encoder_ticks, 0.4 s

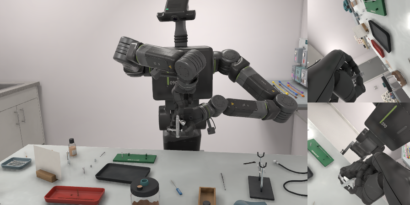R joints 107 1 -113 53 143 -114 -136, 434 -33 219, -7 -2 -100, -99 -13 7, 0, tips 18 38 107, 19 52 108, 6 43 74, -10 40 66, -21 39 59. L joints 48 37 -71 122 16 -28 -40, 446 -44 151, 91 -33 -24, 34 94 1, 0, tips 18 -35 106, 19 -55 108, 7 -45 62, -10 -43 56, -22 -42 51. Torso joints 369. Base. Camera 1378 -68 502, -97 -5 -24, -4 100 -4
3262,2058,764,2650,3681,746,502,0,18,38,107,19,52,108,6,43,74,-10,40,66,-21,39,59,2598,2467,1244,3435,2235,1727,1591,0,18,-35,106,19,-55,108,7,-45,62,-10,-43,56,-22,-42,51,369,0,0,2048

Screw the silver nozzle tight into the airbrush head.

3244,2147,814,2713,3717,866,741,0,18,41,105,20,48,106,6,43,71,-10,40,63,-21,39,57,2597,2466,1244,3434,2234,1728,1591,0,20,-55,94,24,-35,92,7,-45,62,-10,-43,56,-22,-42,50,370,0,0,2048
